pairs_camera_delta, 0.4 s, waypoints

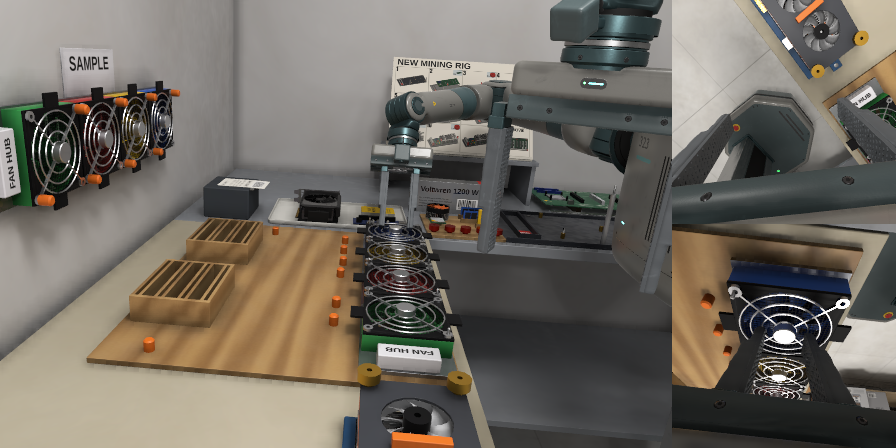R 125 -3 1096, -11 96 -26, 99 9 -9, 46. L 206 29 478, -6 95 30, -83 -22 51, 128. Base. Camera 385, 6 -95 -30

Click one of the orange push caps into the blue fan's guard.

R: position x=-5 y=-16 z=-8 rotation rx=+1.0 ry=+0.1 rz=+0.0 | L: position x=+0 y=+0 z=+0 | base forward=+0 left=+0 turn_left=+0.0
